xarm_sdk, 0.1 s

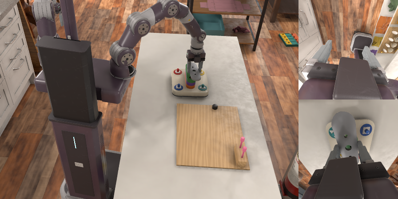R 329 -524 156, -1 0 -100, -32 95 0, 54. L 436 353 287, 0 0 -100, 0 -100 0, 94. Base. Camera -1220 -594 1219, 75 16 -64, 22 -98 1
right.set_servo_cartesian([329.3, -524.1, 155.7, 179.9, -0.7, -161.5])
right.set_gripper_position(485)
left.set_servo_cartesian([435.9, 353.2, 287.5, -179.9, 0.1, 0.0])
left.set_gripper_position(850)
base.move(0.0, 0.0, 0.0)

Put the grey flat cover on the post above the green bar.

right.set_servo_cartesian([360.8, -508.6, 155.5, 179.8, -0.2, -168.0])
right.set_gripper_position(406)
left.set_servo_cartesian([435.9, 353.6, 287.3, -180.0, 0.1, 0.0])
base.move(0.0, 0.2, 0.0)
